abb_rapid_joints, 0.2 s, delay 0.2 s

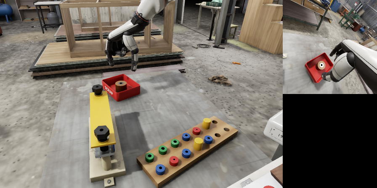R joints 56 26 87 -16 34 2, 468 -596 982, 0 -1 -100, 47 -88 1, 58, tips 21 12 176, 21 121 178, 9 62 105, -14 57 93, -31 56 84. Torso joints 477. Base. Camera 815 68 1284, -48 -71 -52, -83 56 -1
MoveAbsJ [56.1,26.0,87.1,-16.3,34.1,2.5], vmax, fine, tool0;
g_MoveTo 57.8;
Set_thumb [21.4,12.2,176.5];
Set_index [21.1,120.8,178.2];
Set_middle [9.1,61.7,105.3];
Set_ring [-13.9,57.3,93.1];
Set_little [-30.5,55.7,84.1];
Set_torso [477.1];
Set_base [0.0,0.0,0.0];

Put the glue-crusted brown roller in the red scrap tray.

MoveAbsJ [56.3,23.2,86.6,-16.5,38.5,0.0], vmax, fine, tool0;
g_MoveTo 59.4;
Set_thumb [21.5,11.0,176.4];
Set_index [21.1,121.6,178.1];
Set_middle [9.1,61.8,105.0];
Set_ring [-13.9,57.4,93.4];
Set_little [-30.0,55.8,84.0];
Set_base [-0.2,0.0,0.0];
